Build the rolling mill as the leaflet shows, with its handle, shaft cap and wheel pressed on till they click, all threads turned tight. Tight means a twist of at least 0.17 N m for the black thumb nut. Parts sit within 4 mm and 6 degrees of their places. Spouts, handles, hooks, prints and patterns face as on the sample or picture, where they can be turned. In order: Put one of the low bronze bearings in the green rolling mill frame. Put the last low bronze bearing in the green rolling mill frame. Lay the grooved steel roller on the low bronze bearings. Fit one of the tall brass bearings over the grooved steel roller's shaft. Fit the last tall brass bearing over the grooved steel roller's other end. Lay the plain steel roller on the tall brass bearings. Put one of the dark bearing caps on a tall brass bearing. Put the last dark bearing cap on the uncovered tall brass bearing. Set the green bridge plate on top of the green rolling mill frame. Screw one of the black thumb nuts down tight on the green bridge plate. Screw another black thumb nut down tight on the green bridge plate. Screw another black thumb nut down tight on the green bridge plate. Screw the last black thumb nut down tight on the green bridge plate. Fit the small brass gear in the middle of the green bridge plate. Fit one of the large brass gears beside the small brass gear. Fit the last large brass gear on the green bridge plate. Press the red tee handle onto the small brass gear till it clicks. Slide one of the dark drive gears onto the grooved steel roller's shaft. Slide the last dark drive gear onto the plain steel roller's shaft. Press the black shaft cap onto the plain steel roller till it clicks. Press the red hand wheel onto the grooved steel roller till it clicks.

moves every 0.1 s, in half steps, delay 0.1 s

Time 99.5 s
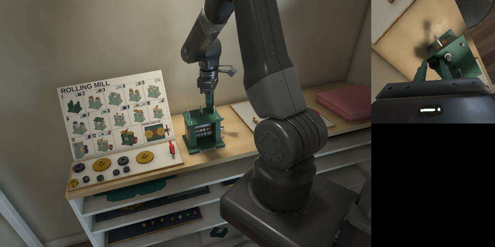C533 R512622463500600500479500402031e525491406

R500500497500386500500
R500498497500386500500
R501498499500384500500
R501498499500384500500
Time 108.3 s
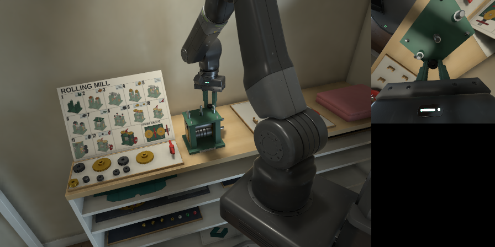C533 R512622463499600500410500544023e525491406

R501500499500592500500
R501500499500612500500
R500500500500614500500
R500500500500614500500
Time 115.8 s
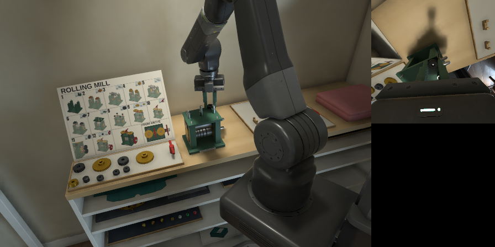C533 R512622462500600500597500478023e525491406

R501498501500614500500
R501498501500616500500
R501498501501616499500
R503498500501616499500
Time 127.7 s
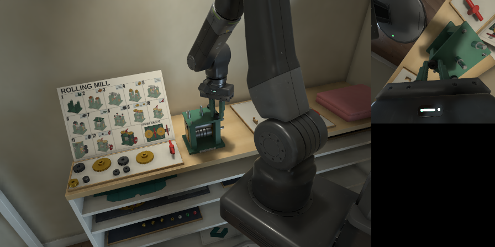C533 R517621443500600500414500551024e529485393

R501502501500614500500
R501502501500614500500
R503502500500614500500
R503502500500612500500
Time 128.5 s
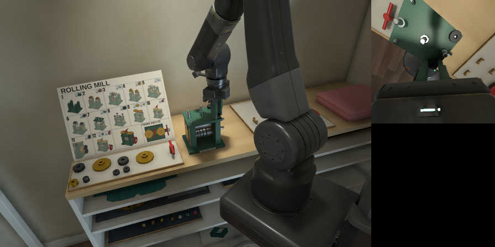C533 R517621443500600500567500574024e529485393

R503500500500614500500
R503500500500612500500
R501500499500612500500
R501500499501612501500
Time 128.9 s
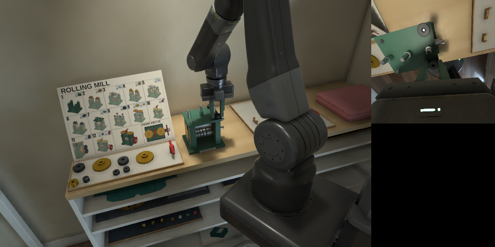C533 R517621443500600500600500499024e529485394

R501500499501612501500
R501500499500612500500
R501500499500612500500
R500500500501612501500
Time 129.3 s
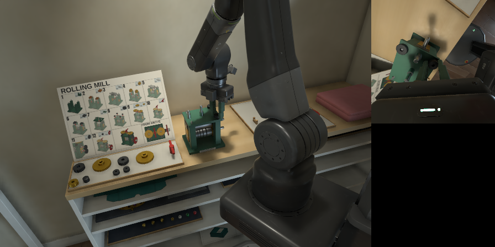C533 R517621443500600500567500426024e529485394

R500500500500612500500
R500500500500612500500
R500500500501606501500
R500500500501566501500
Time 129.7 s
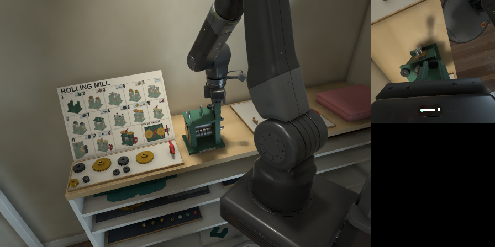C533 R517621443500600500490500400024e529485394

R500500500500524500500
hold
hold
R501500501500500500510
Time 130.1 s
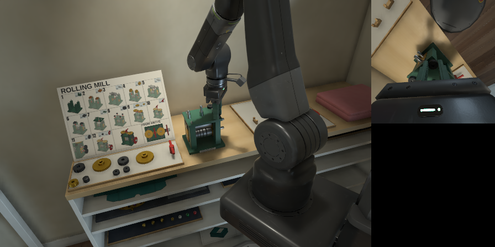C533 R517621443500600500461500408024e529485394

R501500501500500500507
hold
hold
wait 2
R500500497500492500500
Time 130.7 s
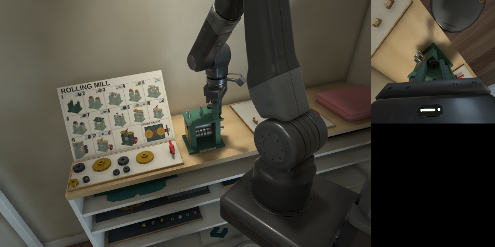C533 R517621443500600500461500408031e529486394

R500500497500452500500
R500502497501410501500
R499502499501390501500
R500500500500384500500
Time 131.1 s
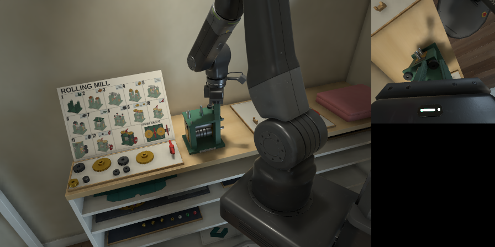C533 R517622443500600500494500400031e529486394

R501498499500384500500
R501498499500384500500
R500500497500384500500
R499500499501386499500
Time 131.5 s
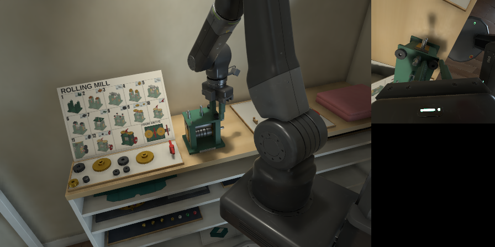C533 R517622443500600500572500430031e529486394

R500500500501386499500
R501498499500384500500
R501498499500384500500
R501500499500386500500
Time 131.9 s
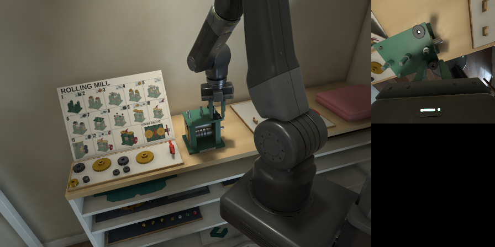C533 R517622443500600500600500509031e529486394

R500500497500386500500
R499500499500384500500
R500498500500384500500
R501498499500384500500
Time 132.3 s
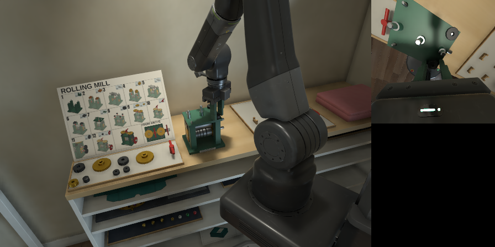C533 R517622443500600500567500574031e529486394

R501500499500386500500
R501500499501386499500
R500500500503384500500
R499498499501384501500
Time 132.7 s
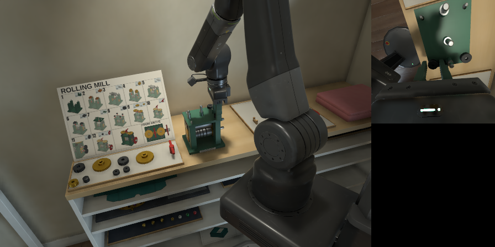C533 R517622443500600500488500599031e529486394

R500498497500384500500
R501498499500392500469
R501500499500432500500
hold
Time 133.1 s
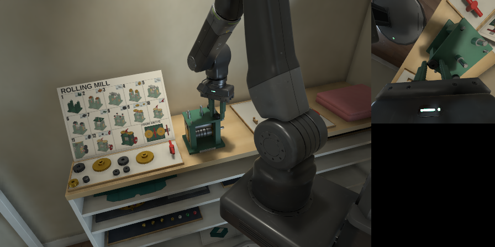C533 R517622443500600500412500548031e529486394

hold
hold
hold
R501498499500508500500
R501498499500548500500
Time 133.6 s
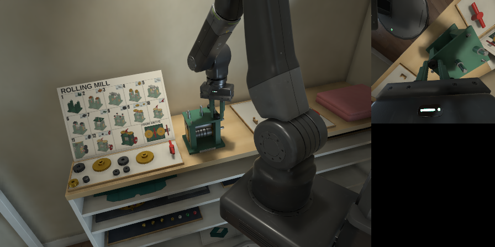C533 R517622443500600500408500539024e529486394

R501498499500590500500
R500498497500610500500
R500498497500614500500
R500498500500616500500
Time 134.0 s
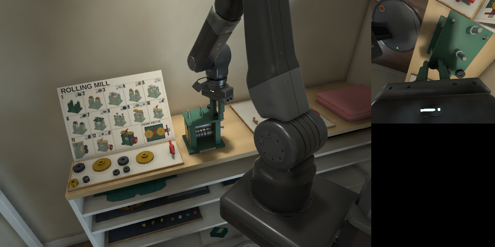C533 R517622443500600500442500581024e529486394

R500498500500616500500
R500498500500616500500
R500498500499614501500
R500498500499614501500
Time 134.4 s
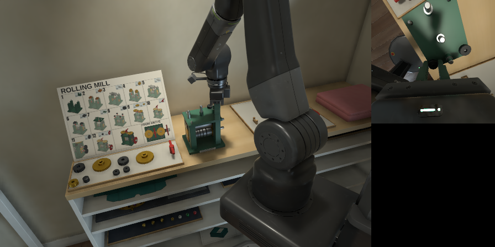C533 R517622443500600500524500597024e529486394

R500498500500616500500
R500498500500616500500
R500498500500616500500
R501498501500616500500
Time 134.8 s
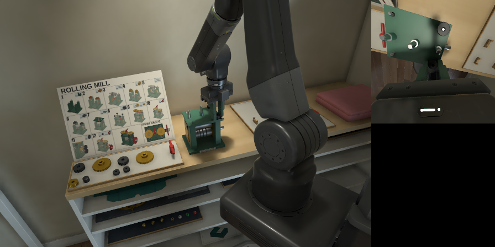C533 R517622443500600500589500546024e529486394

R501498501499614501500
R501498501500614500500
R501498501500616500500
R501498501500616500500
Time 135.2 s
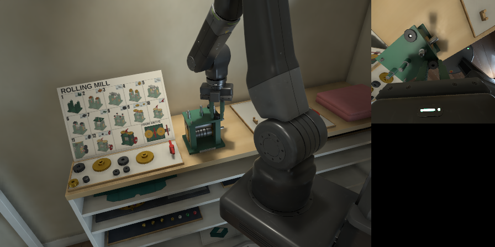C533 R517622443500600500593500463024e529486394

R501498501500616500500
R503498500500616500500
R503498500500614500500
R503498500500614500500
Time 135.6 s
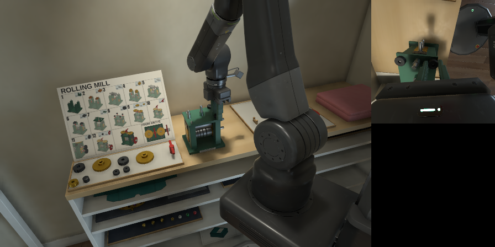C533 R517622443500600500532500405024e529486394

R503498500500608500500
R503498500500568500500
R503498500500524500500
hold
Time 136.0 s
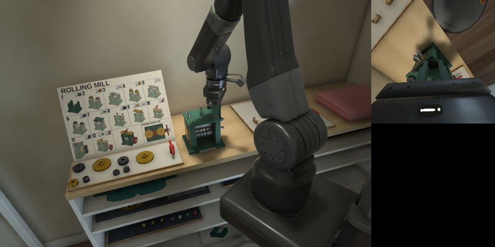C533 R517622443499600500463500407024e529486394

hold
R503498500500500500510
R503498500500500500507
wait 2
R501498499500490500500
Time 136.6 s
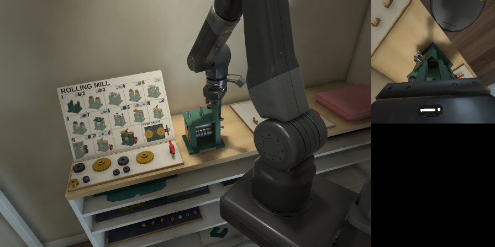C533 R517622443499600500461500408025e529486394

R500498497500452500500
R500500497500410500500
R501500499500388500500
R501500499501384499500
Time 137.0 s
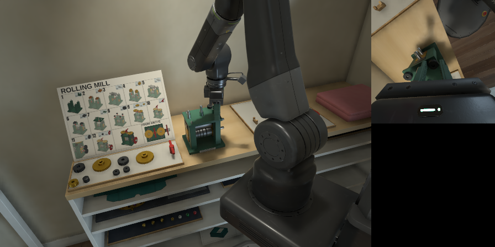C533 R517622443499600500494500400031e529486394

R500498500501384499500
R499498499500386500500
R501500499500386500500
R501500499500384500500
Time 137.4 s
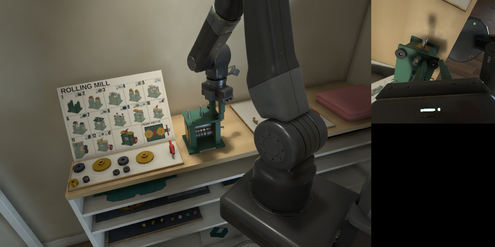C533 R517622443500600500564500423031e529486394

R501498499500384500500
R500498500500386500500
R500500500500386500500
R500500497500384500500
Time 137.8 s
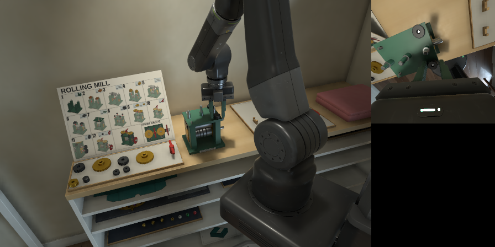C533 R517622443500600500600500508031e529486394

R500500497500384500500
R501498499501384499500
R500498500501384499500
R499498499500386500500
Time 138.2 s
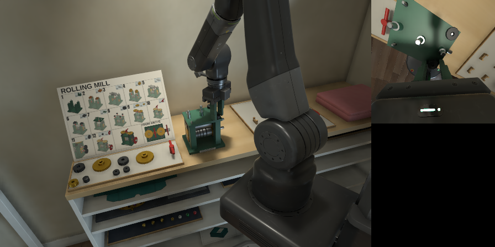C533 R517622443500600500559500581031e529486394

R499500499500386500500
R501500499500384500500
R501500499500384500500
R501498499500386500500
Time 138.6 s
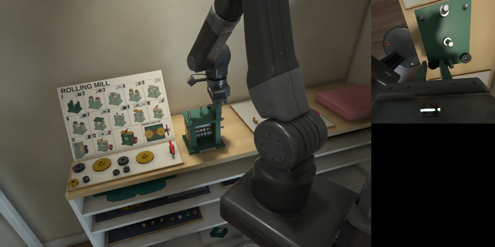C533 R517622443500600500477500597031e529486394

R500498500501386501500
R500500500501392501469
R501500499500432500500
R500500497500474500500
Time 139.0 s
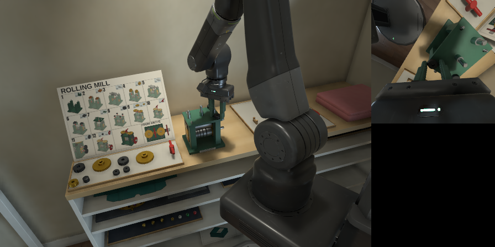C533 R517622443499600500413499549031e529486394

hold
hold
R501498499
R501498499500508500500
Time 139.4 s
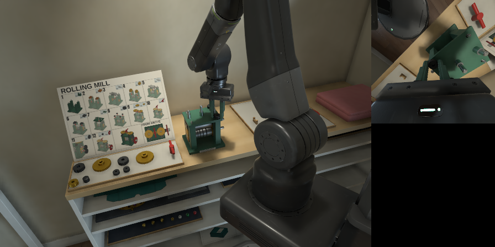C533 R517622443500600500408500538024e529486394

R501498499500548500500
R501498499500592500500
R501498499500612500500
R501498499500614500500
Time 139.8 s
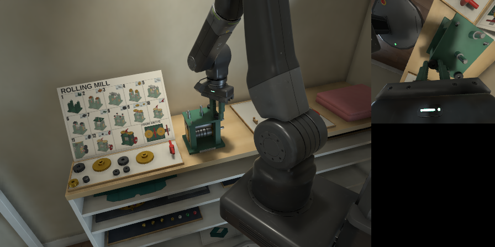C533 R517622443500600500434500575024e529486394

R500498500500614500500
R500498500500616500500
R500498500500616500500
R500498500499616501500
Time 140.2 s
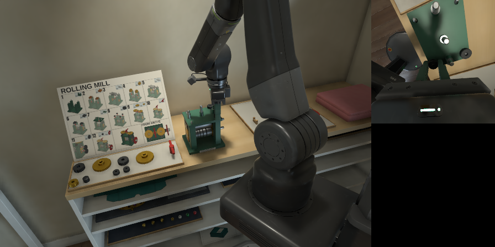C533 R517622443500600500513500599024e529486394

R500498500499616501500
R500498500500616500500
R500498500500614500500
R500498500499614501500
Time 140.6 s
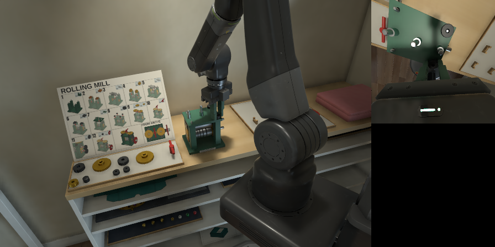C533 R517622443500600500584500555024e529486394

R501498501499616501500
R501498501500616500500
R501498501500616500500
R501498501500616500500
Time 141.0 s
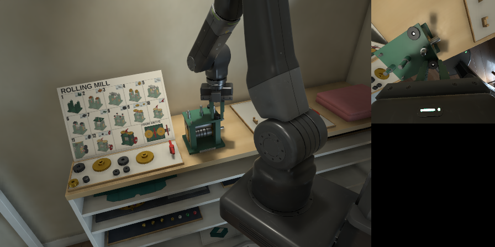C533 R517622443500600500596500473024e529486394

R501498501500614500500
R501498501500614500500
R503498500500616500500
R503498500500616500500
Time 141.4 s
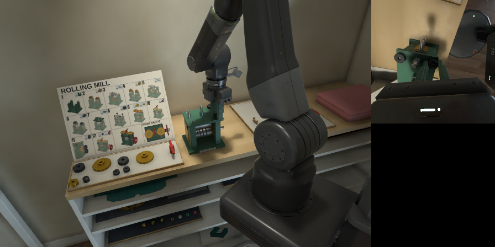C533 R517622443500600500543500410024e529486394

R503498500500616500500
R503498500500608500500
R503498500500568500500
hold
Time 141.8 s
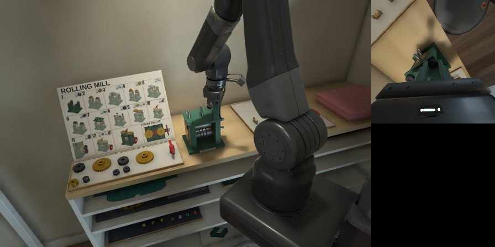C533 R517622443500600500465500406024e529486394

hold
hold
R503498500500500500510
R503498500500500500507
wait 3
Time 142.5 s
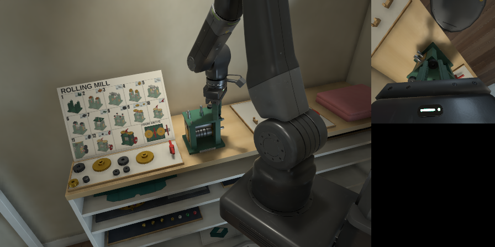C533 R517622443500600500461500408027e529486394

hold
R500498497500474500500
R500498497500428500500
R500498497500396500500
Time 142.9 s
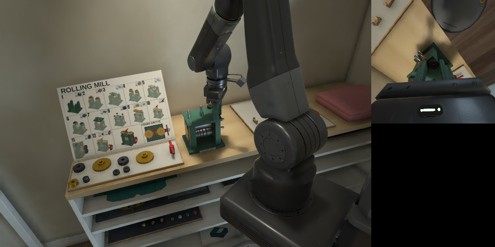C533 R517622443500600500468500405031e529486394

R500500500500386500500
R500500500500384500500
R501500499500384500500
R501498499500386500500
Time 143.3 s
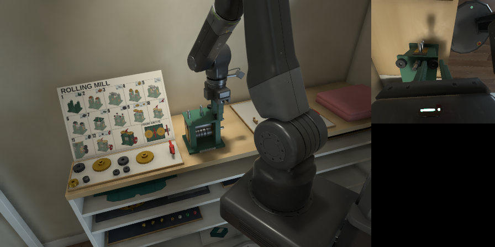C533 R517622443500600500546500411031e529486394

R501498499500386500500
R499500499501384499500
R499500499501384499500
R501500499500384500500
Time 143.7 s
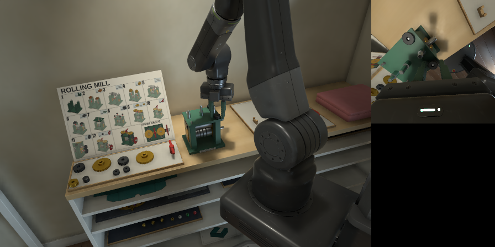C533 R517622443500600500597500477031e529486394

R501498499500386500500
R501498499500386500500
R499500499500384500500
R500500500500384500500
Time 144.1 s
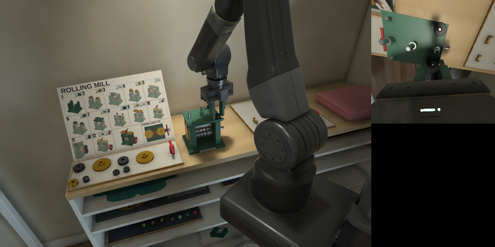C533 R517622443500600500587500549031e529486394

R501500499500386500500
R501498499500386500500
R500498497500384500500
R499498499500384500500
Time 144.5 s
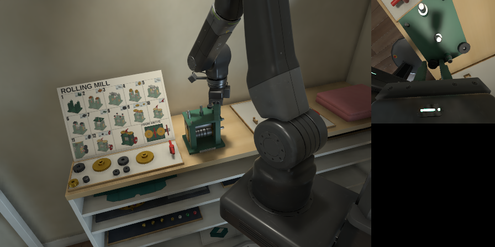C533 R517622443500600500510500600031e529486394

R500500500500384500500
R500500500501384501500
R501500499501386501500
R501498499501412499469
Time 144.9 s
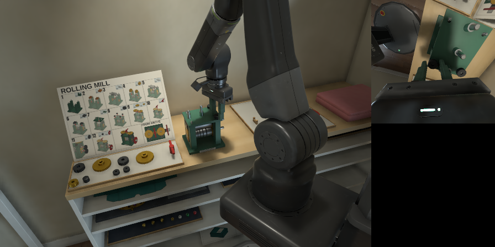C533 R517622443500600500431500572031e529486394

R501498499501456499500
R500500497500488500500
hold
hold
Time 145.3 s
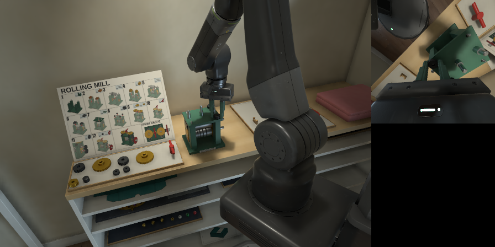C533 R517622443500600500408500538024e529486394

hold
R500500497500526500500
R501500499500572500500
R500500497500604500500
R500500497500614500500
